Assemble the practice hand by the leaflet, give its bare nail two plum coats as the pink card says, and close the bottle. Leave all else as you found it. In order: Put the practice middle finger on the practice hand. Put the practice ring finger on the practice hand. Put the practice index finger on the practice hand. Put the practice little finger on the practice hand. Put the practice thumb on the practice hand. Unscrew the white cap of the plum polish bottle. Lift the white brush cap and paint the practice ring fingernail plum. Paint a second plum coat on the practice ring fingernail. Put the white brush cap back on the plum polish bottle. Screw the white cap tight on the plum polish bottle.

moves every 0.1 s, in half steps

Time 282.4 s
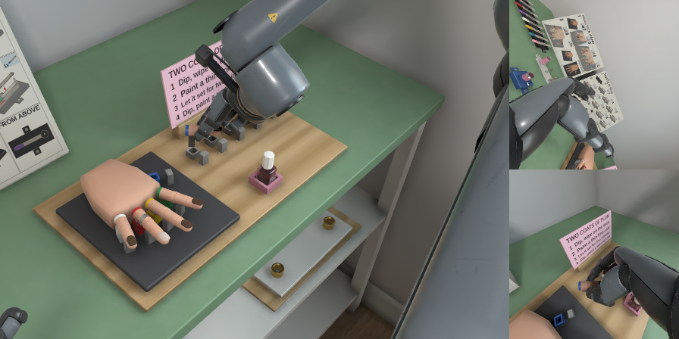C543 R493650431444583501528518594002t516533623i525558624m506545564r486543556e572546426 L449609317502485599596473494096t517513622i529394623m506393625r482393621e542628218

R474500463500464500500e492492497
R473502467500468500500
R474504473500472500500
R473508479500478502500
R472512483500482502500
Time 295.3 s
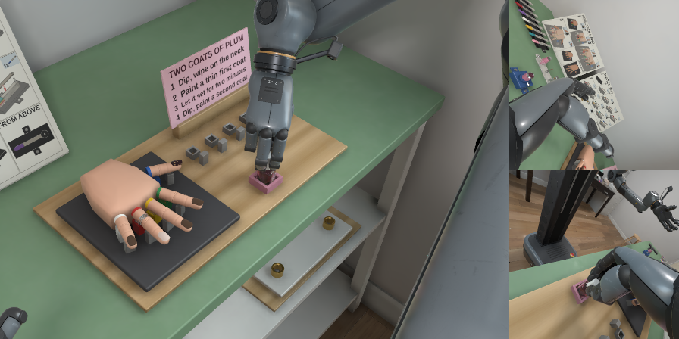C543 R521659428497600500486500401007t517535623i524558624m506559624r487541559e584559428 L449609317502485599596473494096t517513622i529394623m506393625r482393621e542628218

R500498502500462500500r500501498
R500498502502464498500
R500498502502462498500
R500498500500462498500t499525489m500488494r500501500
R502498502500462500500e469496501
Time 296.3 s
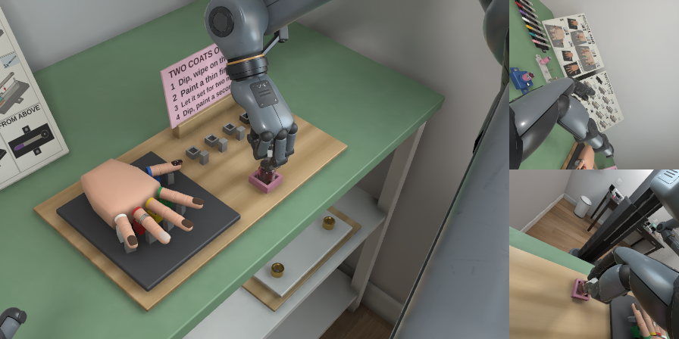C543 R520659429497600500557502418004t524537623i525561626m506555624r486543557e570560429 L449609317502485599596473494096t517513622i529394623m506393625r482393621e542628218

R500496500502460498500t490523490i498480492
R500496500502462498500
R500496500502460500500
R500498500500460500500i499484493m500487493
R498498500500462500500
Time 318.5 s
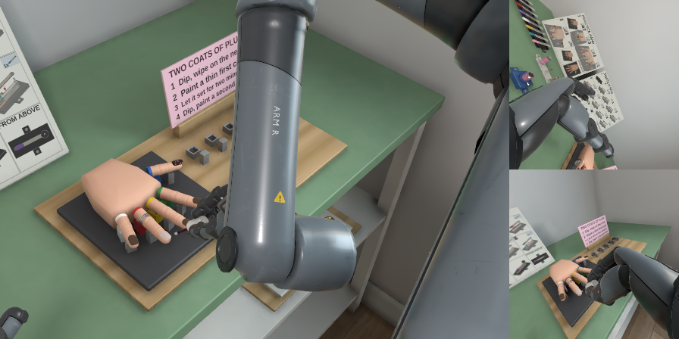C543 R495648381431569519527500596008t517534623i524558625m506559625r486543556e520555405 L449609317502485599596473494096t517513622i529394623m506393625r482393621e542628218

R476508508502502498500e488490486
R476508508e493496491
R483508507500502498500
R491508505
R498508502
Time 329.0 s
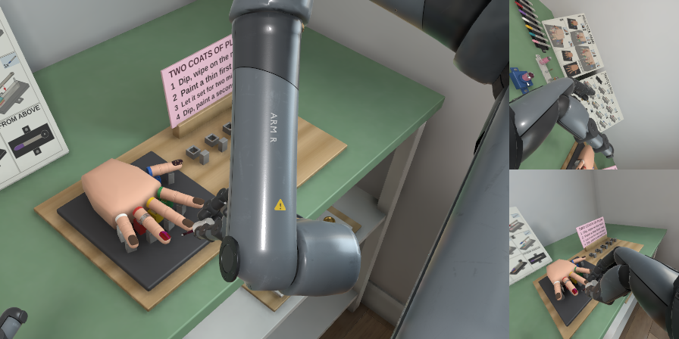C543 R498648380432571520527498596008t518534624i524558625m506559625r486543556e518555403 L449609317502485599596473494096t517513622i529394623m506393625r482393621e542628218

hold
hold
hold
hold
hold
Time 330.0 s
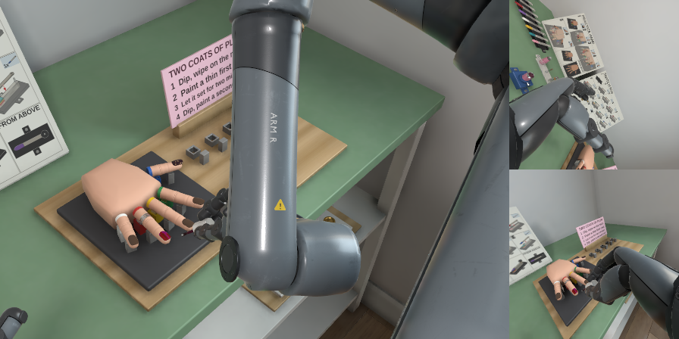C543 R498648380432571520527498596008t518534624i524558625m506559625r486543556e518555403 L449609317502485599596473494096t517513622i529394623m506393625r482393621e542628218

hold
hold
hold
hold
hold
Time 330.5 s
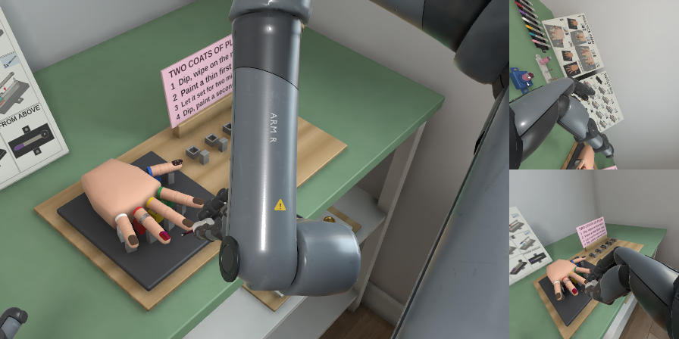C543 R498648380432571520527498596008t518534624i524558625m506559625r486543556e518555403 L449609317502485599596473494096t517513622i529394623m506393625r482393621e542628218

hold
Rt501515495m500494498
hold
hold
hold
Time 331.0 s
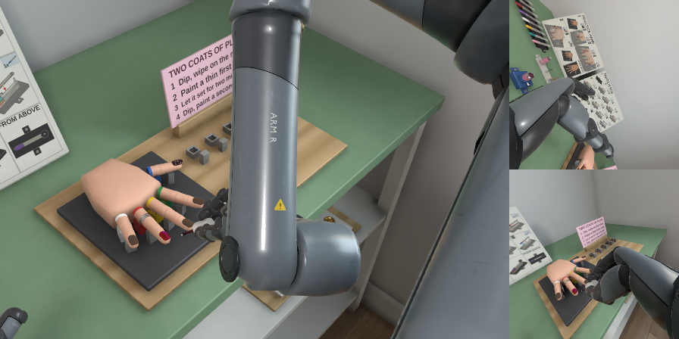C543 R498648380432571520527498596008t517534624i524558625m506559625r486543556e518555403 L449609317502485599596473494096t517513622i529394623m506393625r482393621e542628218

hold
hold
hold
hold
hold
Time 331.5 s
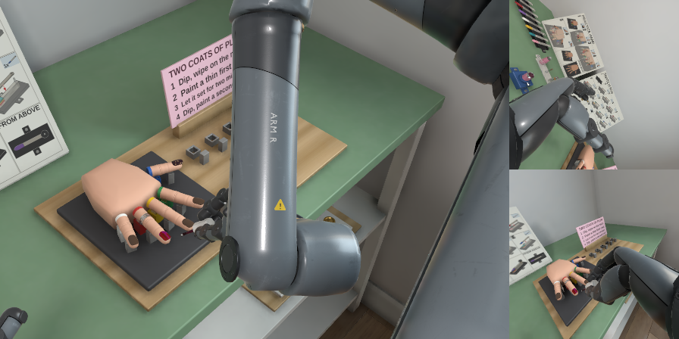C543 R498648380432571520527498596008t517534624i524558625m506559625r486543556e518555403 L449609317502485599596473494096t517513622i529394623m506393625r482393621e542628218

hold
hold
hold
hold
hold
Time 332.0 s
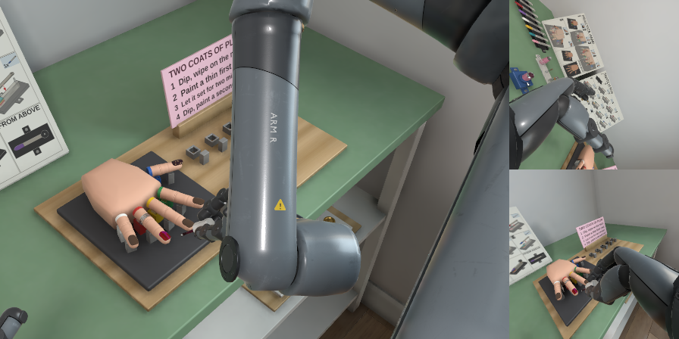C543 R498648380432571520527498596008t517534624i524558625m506559625r486543556e518555403 L449609317502485599596473494096t517513622i529394623m506393625r482393621e542628218

hold
hold
hold
hold
hold
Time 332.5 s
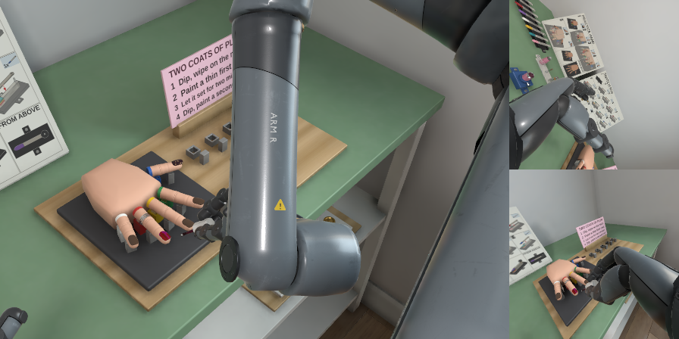C543 R498648380432571520527498596008t517534624i524558625m506559625r486543556e518555403 L449609317502485599596473494096t517513622i529394623m506393625r482393621e542628218

Ri500493498m500492497
hold
hold
hold
hold
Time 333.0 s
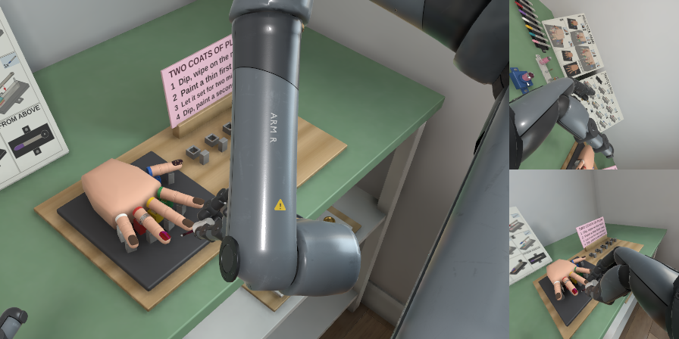C543 R498648380432571520527498596008t517534624i524558625m506559625r486543556e518555403 L449609317502485599596473494096t517513622i529394623m506393625r482393621e542628218

hold
hold
hold
hold
hold
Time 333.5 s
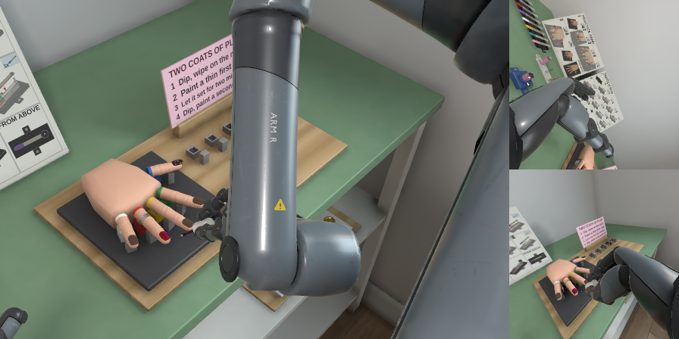C543 R498648380432571520527498596008t517534624i524558625m506559625r486543556e518555403 L449609317502485599596473494096t517513622i529394623m506393625r482393621e542628218

hold
hold
R493502505
R486506510
R482508513498500502500
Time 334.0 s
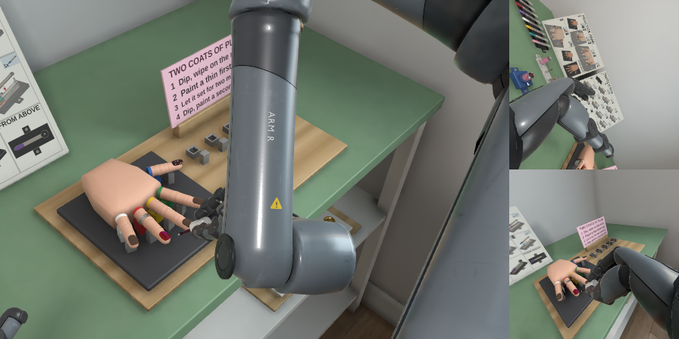C543 R497649381432571520527499596008t517534624i524558625m506559625r486543556e518554403 L449609317502485599596473494096t517513622i529394623m506393625r482393621e542628218

R479506515
R479506515
R484506512500498500500
R489506506
R496506501
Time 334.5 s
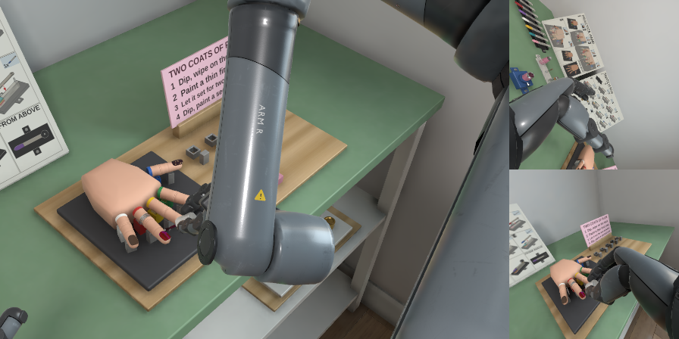C543 R492651385432570519527500596008t517534624i524558625m506559625r486543556e519553404 L449609317502485599596473494096t517513622i529394623m506393625r482393621e542628218

R500506498
R500504498
hold
R500500498
R503500496
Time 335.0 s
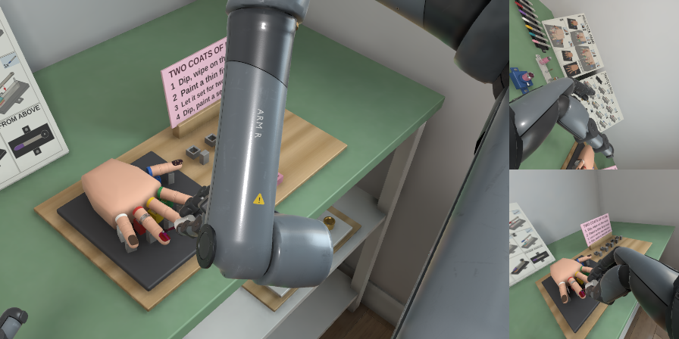C543 R492651384431570519527500596008t517534624i524558625m506559625r486543556e519554404 L449609317502485599596473494096t517513622i529394623m506393625r482393621e542628218

R505500495
R507500493
R507500493t503514495m500492496
R507500493
R505500495
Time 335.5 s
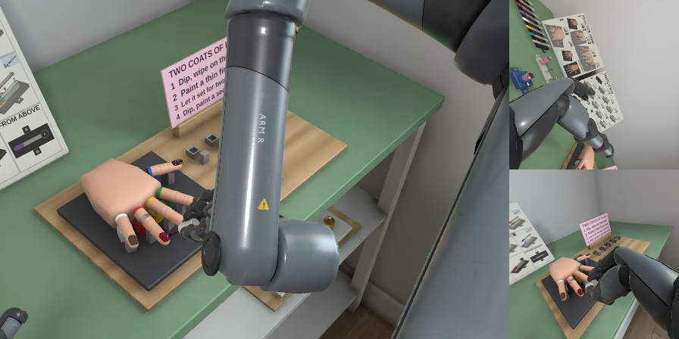C543 R493651383432570519527500596008t518534623i524558625m506559625r486543556e518555403 L449609317502485599596473494096t517513622i529394623m506393625r482393621e542628218

R503500496
R502498498
R502494500
R504490501
R511490498
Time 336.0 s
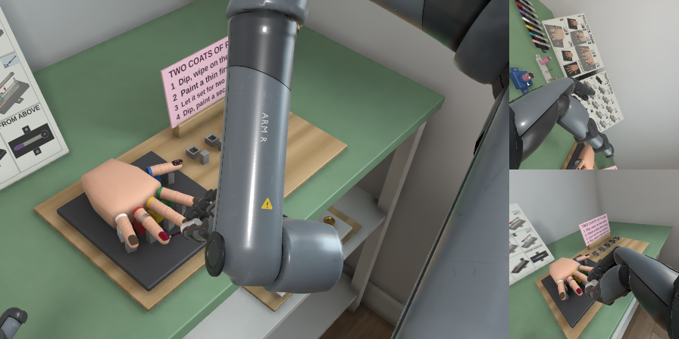C543 R494651382432570519527500596008t518534623i524558625m506559625r486543556e518555403 L449609317502485599596473494096t517513622i529394623m506393625r482393621e542628218

R515490494
R517490493
R515492492
R509496495
hold
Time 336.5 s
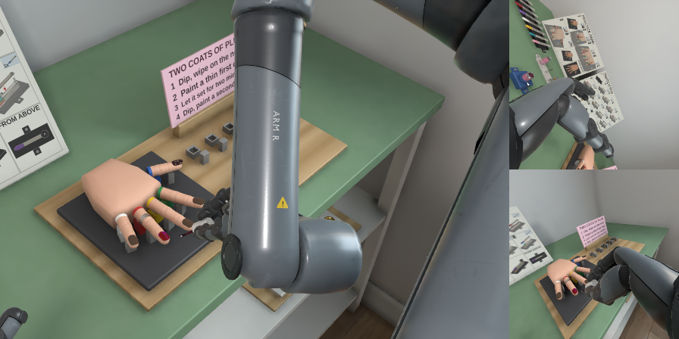C543 R498648381432570519527500596008t518534623i524558625m506559625r486543556e518554403 L449609317502485599596473494096t517513622i529394623m506393625r482393621e542628218

R500500500
hold
hold
hold
Rt501514496i500492497
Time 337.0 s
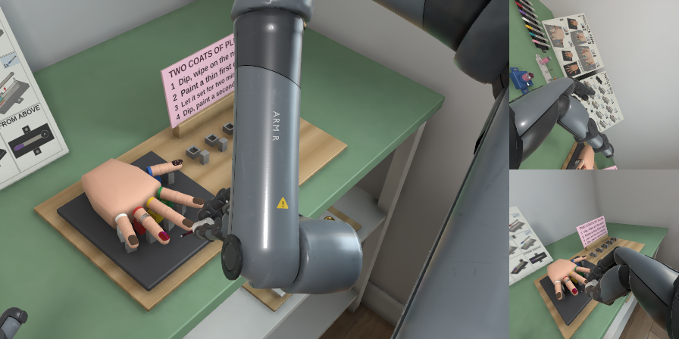C543 R498648381432570519527500596008t518534623i524558625m506559625r486543556e518554403 L449609317502485599596473494096t517513622i529394623m506393625r482393621e542628218

hold
hold
hold
hold
hold
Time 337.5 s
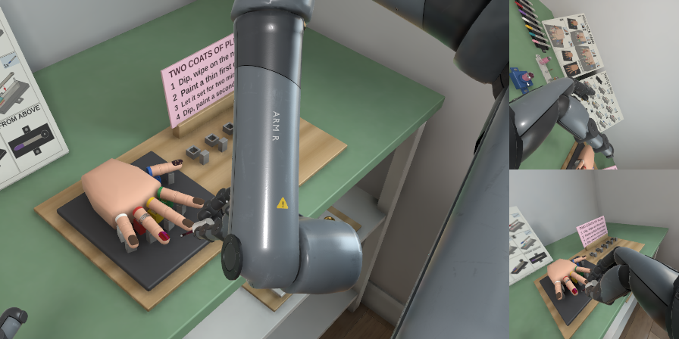C543 R498648381432570519527500596008t517534624i524558625m506559625r486543556e518554403 L449609317502485599596473494096t517513622i529394623m506393625r482393621e542628218

hold
hold
hold
hold
hold
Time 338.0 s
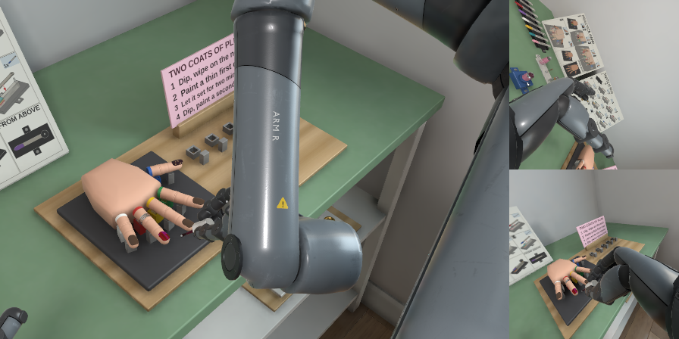C543 R498648381432570519527500596008t517534624i524558625m506559625r486543556e518554403 L449609317502485599596473494096t517513622i529394623m506393625r482393621e542628218

hold
hold
hold
hold
hold
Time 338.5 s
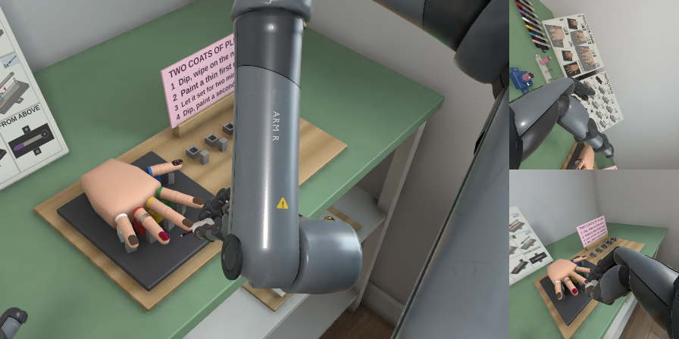C543 R498648381432570519527500596008t517534624i524558625m506559625r486543556e518554403 L449609317502485599596473494096t517513622i529394623m506393625r482393621e542628218

hold
hold
hold
hold
hold
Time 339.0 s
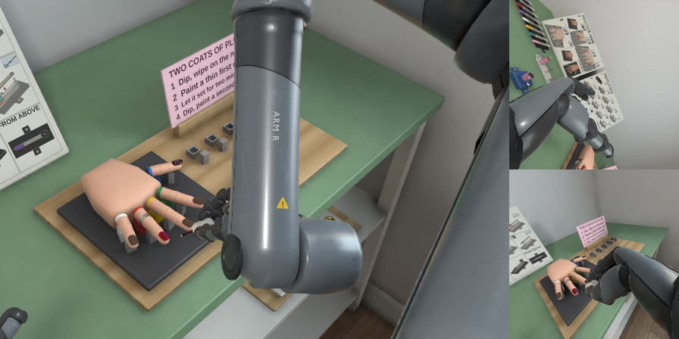C543 R498648381432570519527500596008t517534624i524558625m506559625r486543556e518554403 L449609317502485599596473494096t517513622i529394623m506393625r482393621e542628218

hold
hold
hold
hold
hold
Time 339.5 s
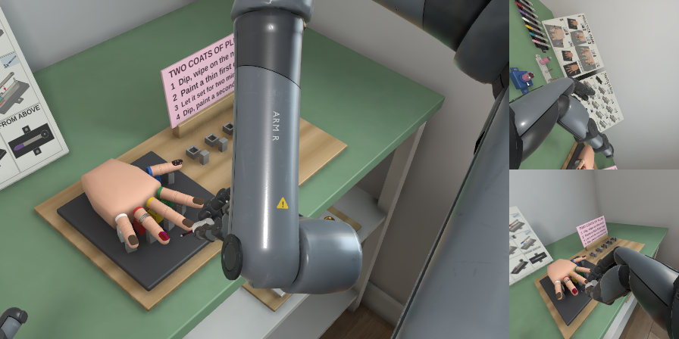C543 R498648381432570519527500596008t517534624i524558625m506559625r486543556e518554403 L449609317502485599596473494096t517513622i529394623m506393625r482393621e542628218

hold
hold
hold
hold
hold
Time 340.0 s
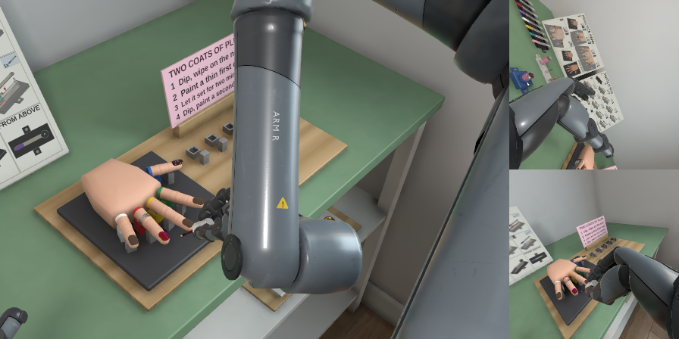C543 R498648381432570519527500596008t517534624i524558625m506559625r486543556e518554403 L449609317502485599596473494096t517513622i529394623m506393625r482393621e542628218

hold
hold
Rt500515495m500493497
hold
hold
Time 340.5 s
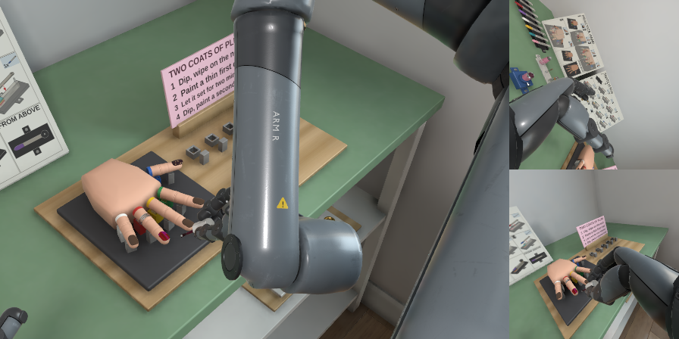C543 R498648381432570519527500596008t516534624i524558625m506559625r486543556e518554403 L449609317502485599596473494096t517513622i529394623m506393625r482393621e542628218

hold
hold
hold
Rt503516495m500492496
hold
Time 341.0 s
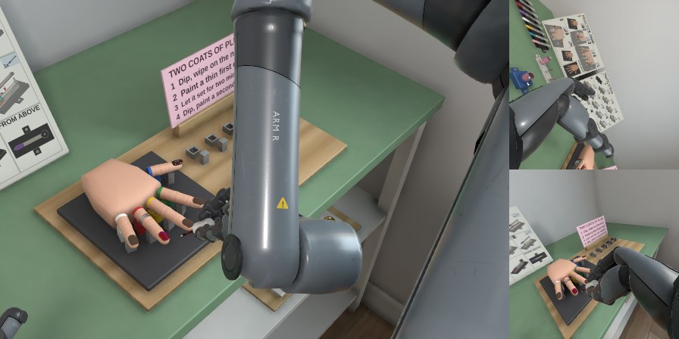C543 R498648381432570519527500596008t516534623i524557625m506559625r486543556e518554403 L449609317502485599596473494096t517513622i529394623m506393625r482393621e542628218

Ri500492497m500491496
Rm500492496
hold
hold
hold
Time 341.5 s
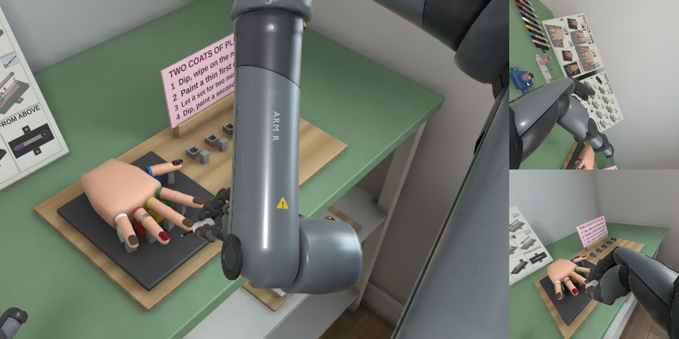C543 R498648381432570519527500596008t517534624i524557625m506559625r486543556e518554403 L449609317502485599596473494096t517513622i529394623m506393625r482393621e542628218

hold
hold
hold
hold
R493502505500502500500
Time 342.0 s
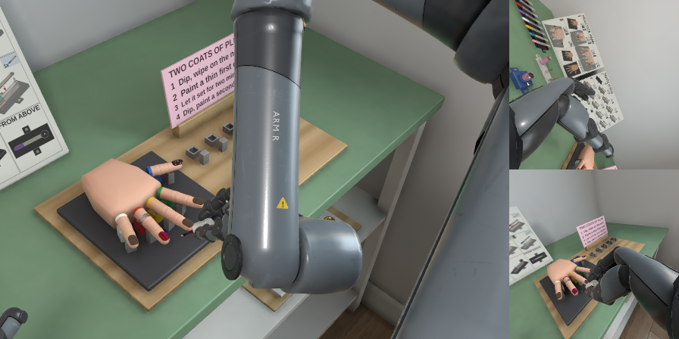C543 R498648381432570519527500596008t517534624i524557625m506559625r486543556e518554403 L449609317502485599596473494096t517513622i529394623m506393625r482393621e542628218

R486506510
R482508511502502500500
R480508513502504500500
R480506511502504500500
R482506509502502500500
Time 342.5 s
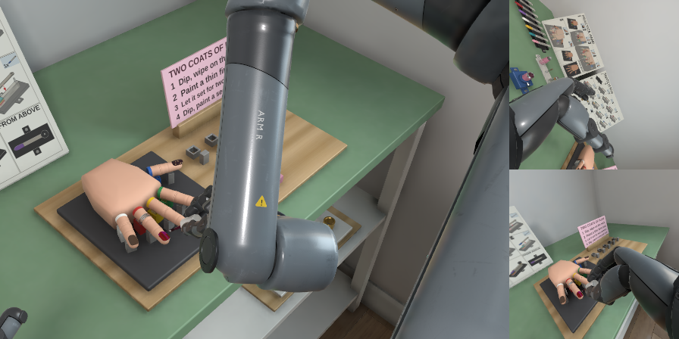C543 R494650383432570522529499596008t517534624i524557625m506559625r486543556e518555403 L449609317502485599596473494096t517513622i529394623m506393625r482393621e542628218

R489506504
R496506499
R500506498
hold
R500500498
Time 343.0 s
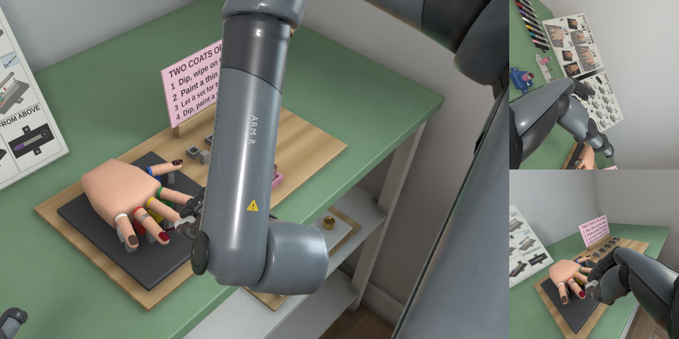C543 R492651384432570523530498595008t517534624i524557625m506559625r486543556e518556403 L449609317502485599596473494096t517513622i529394623m506393625r482393621e542628218

R500500498
R503500496t503515495i500493498m500493497
R505500495
hold
hold
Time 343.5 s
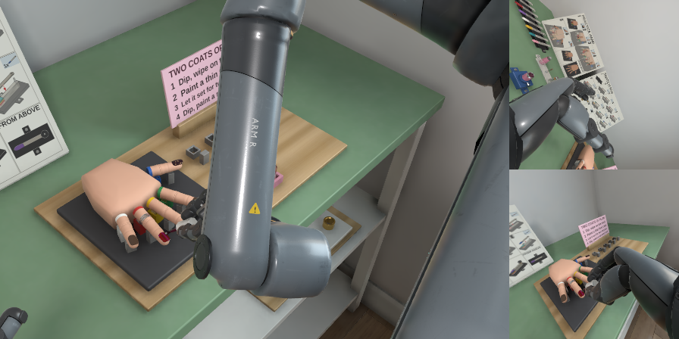C543 R492651383432570523530498595008t517534623i524558625m506559625r486543556e517556403 L449609317502485599596473494096t517513622i529394623m506393625r482393621e542628218

R502494500
R506490501
R509490497
R511494494
R514494490
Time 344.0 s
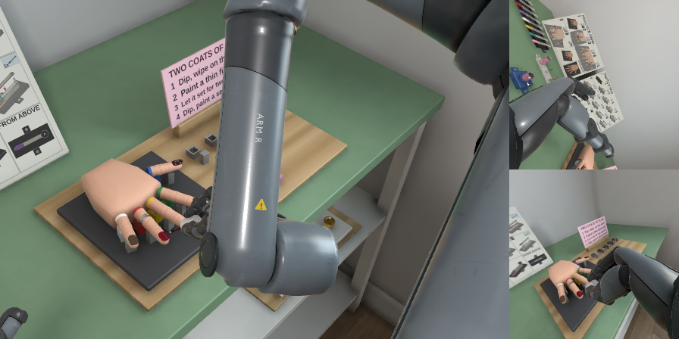C543 R494650383432570523530498595008t517534623i524558625m506559625r486543556e518555403 L449609317502485599596473494096t517513622i529394623m506393625r482393621e542628218

R516494488
R516494488e492502488
R514494490e488494484
R509496495
hold
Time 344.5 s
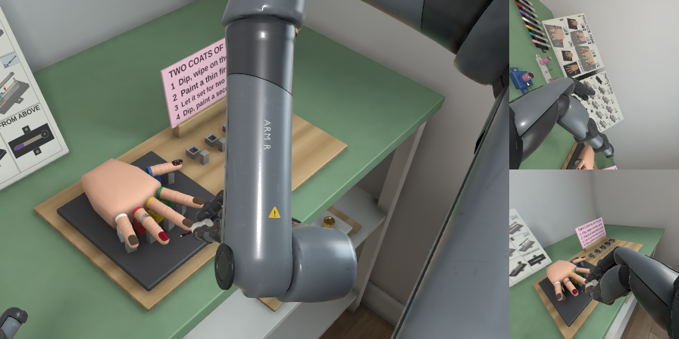C543 R498648380432570523530498596008t517534623i524558625m506559625r486543556e516555401 L449609317502485599596473494096t517513622i529394623m506393625r482393621e542628218

hold
hold
hold
hold
hold
